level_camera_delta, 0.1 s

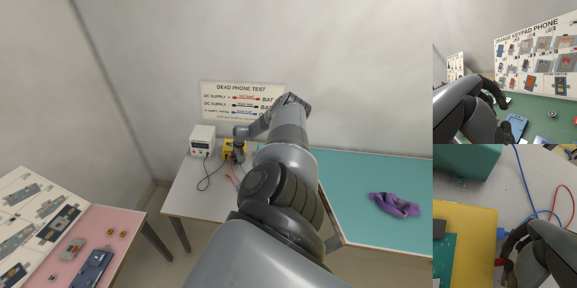R 103 661 615, -48 84 26, 56 53 -64, 0, tips 13 40 106, 24 53 110, 6 45 66, -13 42 58. L -493 536 -261, -38 92 7, 73 25 64, 8, tips 18 -29 108, 25 -64 109, 6 -43 75, -13 -40 66. Base. Head -56 41. Camera 700, 0 65 76, 100 0 0

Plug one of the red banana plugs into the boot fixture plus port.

R501499516502500500500t507514492i498481486m500500499r500500500 L500499503500500500500t500500500i500500500m500500500r500500500 E500500
